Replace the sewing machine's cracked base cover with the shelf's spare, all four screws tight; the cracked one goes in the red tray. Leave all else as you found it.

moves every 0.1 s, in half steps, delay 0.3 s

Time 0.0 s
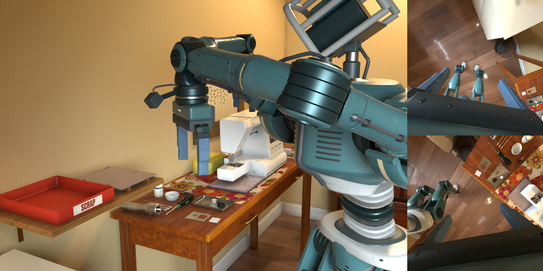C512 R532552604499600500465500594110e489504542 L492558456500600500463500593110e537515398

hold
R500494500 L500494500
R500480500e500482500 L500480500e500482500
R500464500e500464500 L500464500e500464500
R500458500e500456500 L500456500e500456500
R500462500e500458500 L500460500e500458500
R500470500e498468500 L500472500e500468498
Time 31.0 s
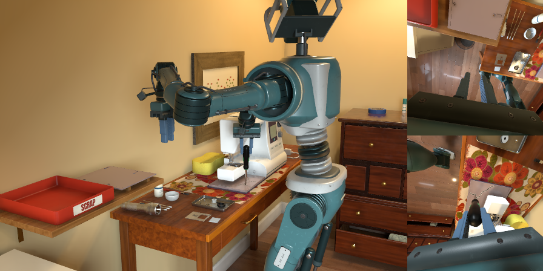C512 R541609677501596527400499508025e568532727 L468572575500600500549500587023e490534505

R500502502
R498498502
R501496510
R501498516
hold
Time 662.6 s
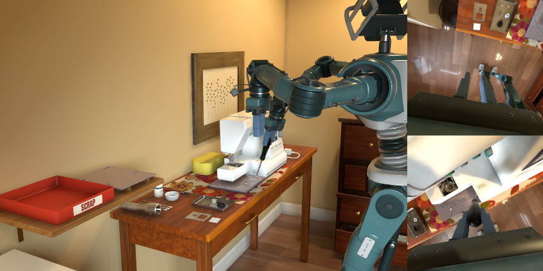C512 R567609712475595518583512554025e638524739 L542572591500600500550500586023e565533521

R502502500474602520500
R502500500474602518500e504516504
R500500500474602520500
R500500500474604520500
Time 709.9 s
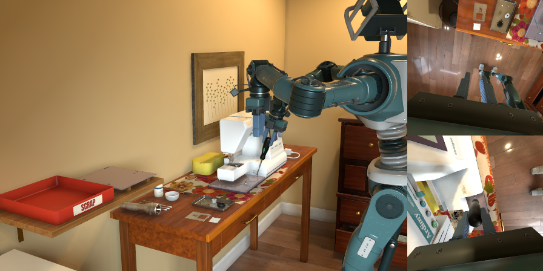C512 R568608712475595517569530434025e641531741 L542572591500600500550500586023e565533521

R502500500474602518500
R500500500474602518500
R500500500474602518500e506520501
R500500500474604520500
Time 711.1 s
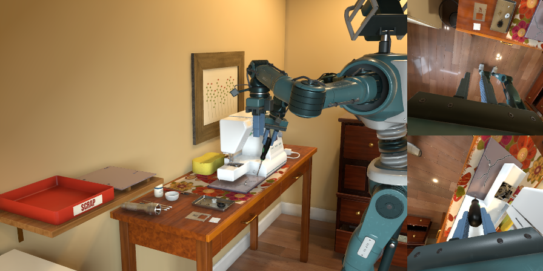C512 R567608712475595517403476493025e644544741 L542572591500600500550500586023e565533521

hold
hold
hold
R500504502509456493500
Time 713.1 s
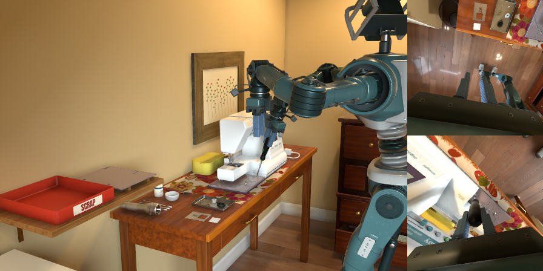C512 R568608712475595518549528418025e641531741 L543572591500600500550500586023e565533521

R498504502526396480500e493476495
R498504502526398480500
R498504500526398482500
R498504500526396482500
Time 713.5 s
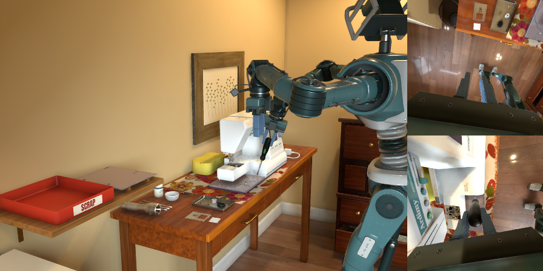C512 R568608712475595517596527493025e639526740 L543572591500600500550500586023e565533521

R498504500526396482500
R498504500526398482500e493478493
R498504500526398482500
R498504500526396480500
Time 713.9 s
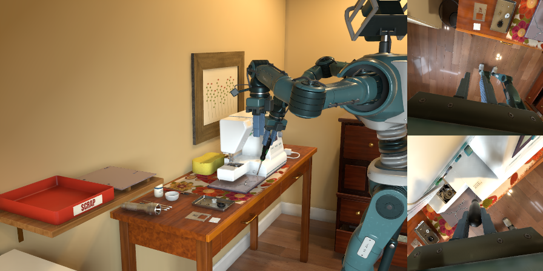C512 R567608712475595518575508566025e638523738 L543572591500600500550500586023e565533521

R498504502526396482500
R498504502526398482500
R498504500524404482500
R498500500517440488500
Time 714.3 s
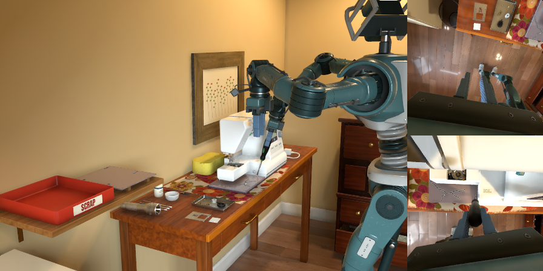C512 R567608712475595517506484598025e636519737 L543572591500600500550500586023e565533521

R500496500504486498500
R500496502489540509500e502498502
R500498502479582516500
R500500500476600518500
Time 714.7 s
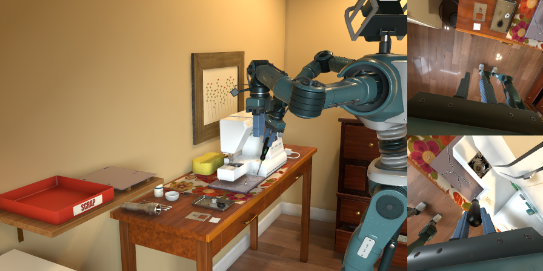C512 R567608712475595518453472584025e635517736 L542572591500600500550500586023e565533521

R500498500474602518500
R500498500474602520500
R500500500474602520500e507510505
R500500500474602520500
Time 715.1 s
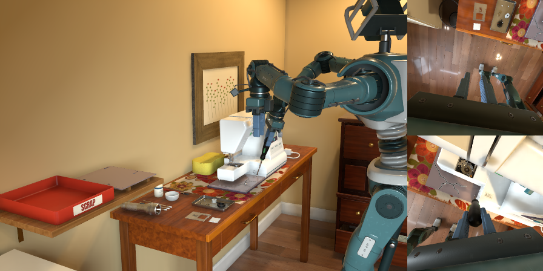C512 R567608712475595518511485598025e636519737 L542572591500600500550500586023e565533521

R500500500472602519500
R502500500472602519500
R502500502474604518500
R500500500474604520500
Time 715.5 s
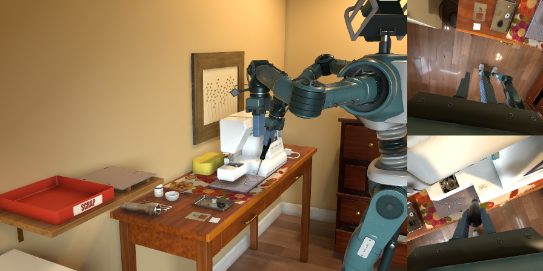C512 R567608712475595518577509563025e638523739 L542572591500600500550500586023e565533521

R500500500474602520500e507514505
R502500500474602518500
R502500498474602518500
R500500498474602518500
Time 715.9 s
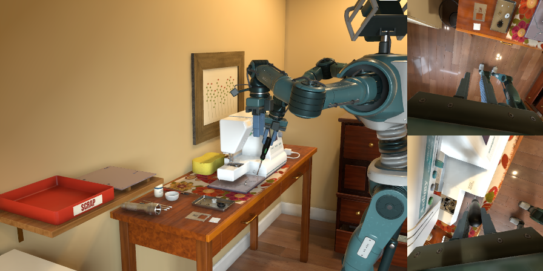C512 R567608712475595517597526497025e639526740 L542572591500600500550500587023e565533521

R500500500474604518500e504516504
R500500500474604520500
R500500500474602520500
R500500498474602518500
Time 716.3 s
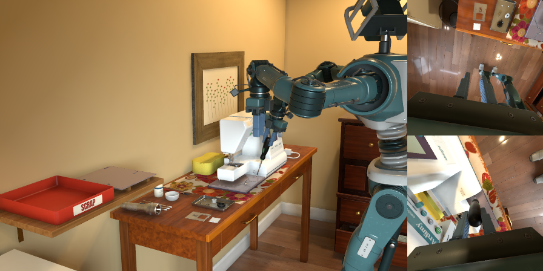C512 R568608712475595517562529427025e641530741 L542572591500600500550500586023e565533521

R500500498474602518500e504516502
R500500500474602518500
R500498500474604518500
R500500500474604518500
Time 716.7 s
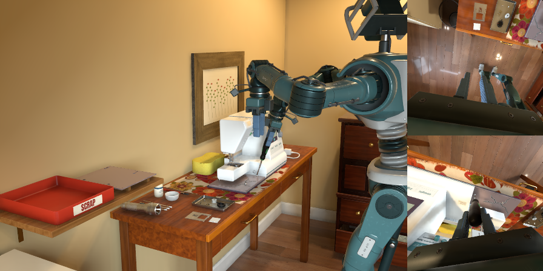C512 R568608712475595517488515402025e642535741 L542572591500600500550500586023e565533521

R500500500474602520500e504520500
R500500500474602518500
R500500498474602518500
R500500498474604518500
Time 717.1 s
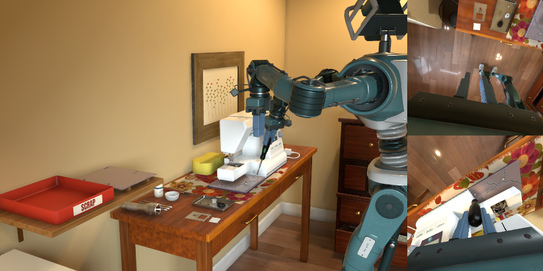C512 R567608712475595517417488446025e643540742 L542572591500600500550500586023e565533521

R500500500476596518500e506520499
R498502502485560511500
R498506500
hold
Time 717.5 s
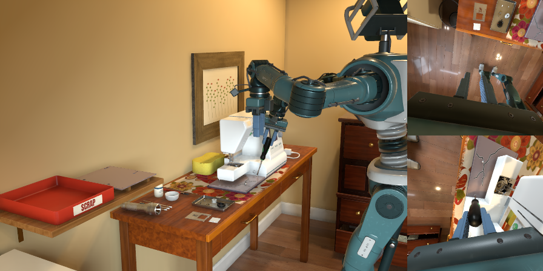C512 R567608712475595517407471523025e644545741 L542572591500600500550500586023e565533521

R500504500500500500500
hold
hold
R500504500511456493500
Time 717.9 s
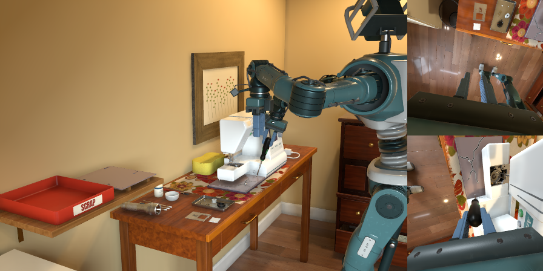C512 R567608712475595518413470540025e644546741 L542572591500600500550500586023e565533521

R500504500521414484500
R500504500526398482500e492474501
R500504500526394480500
R500504500526394480500
R500504500526396482500
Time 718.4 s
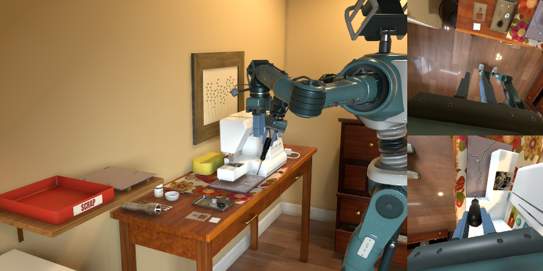C512 R567608712475595518404473509025e644544741 L543572591500600500550500586023e565533521

R500504502526396482500e496476500
R500504502526396480500
R500504502526396480500
R500504502526396482500
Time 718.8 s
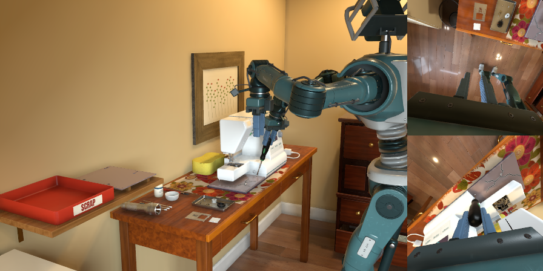C512 R568608712475595518431495428025e642537741 L543572591500600500550500586023e565533521

R500504502526396482500e492474497
R498504500526396480500
R498504500526396480500
R500504500526396482500
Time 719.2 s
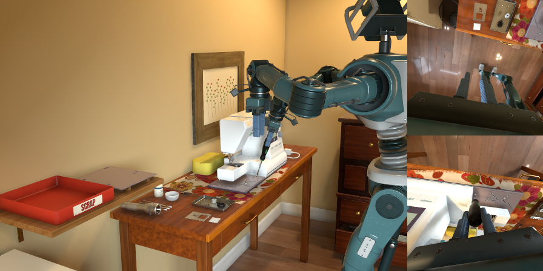C512 R568608712475595517502518402025e641533741 L543572591500600500550500586023e565533521

R500504502526396482500
R498504502526396480500
R498504502526396480500e493478495
R498504500526396482500
